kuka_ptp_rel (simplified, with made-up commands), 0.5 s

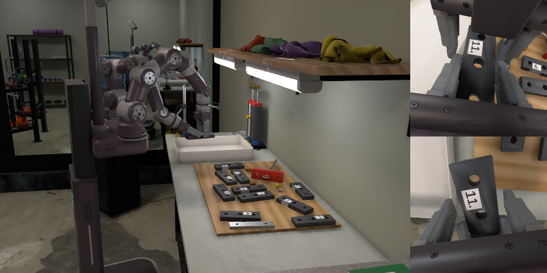R joints -20 24 26 85 1 45 -160, 457 -40 189, -1 1 -100, -1 -100 -1, 70. L joints -53 -5 73 89 69 -47 154, 423 -41 192, 85 0 -52, -1 -100 -1, 50. Torso joints 785. Base. Camera -260 -1709 662, 39 88 -26, 92 -40 0

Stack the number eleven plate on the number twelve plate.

R: PTP_REL {A1 0.74, A2 -0.48, A3 -2.09, A4 -1.46, A5 -0.32, A6 4.10, A7 0.27}
L: PTP_REL {A1 -0.19, A2 -0.97, A3 -0.23, A4 1.10, A5 0.57, A6 -0.08, A7 -0.24}
L: GRIP(39.3)
